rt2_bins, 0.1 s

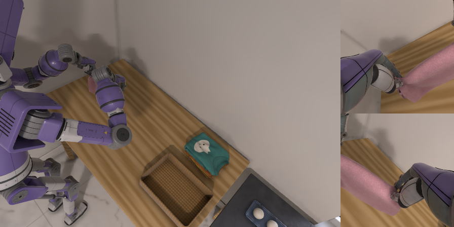R 496 -144 1012, 0 1 -100, 100 7 0, 0, tips 21 45 121, 23 62 127, 5 57 125, -13 52 122. L 497 45 1012, 0 0 -100, -100 -1 0, 0, tips 18 -44 122, 21 -59 126, 4 -50 124, -13 -48 122. Base. Camera -109 -751 1888, 58 25 -77, 54 -83 13

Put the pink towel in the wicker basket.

0 128 128 128 128 128 128 255 128 128 128 128 128 128 128 128 128 128 128 128 128 128 128 128 128 128 255 128 128 128 128 128 128 128 128 128 128 128 128 128 125 128
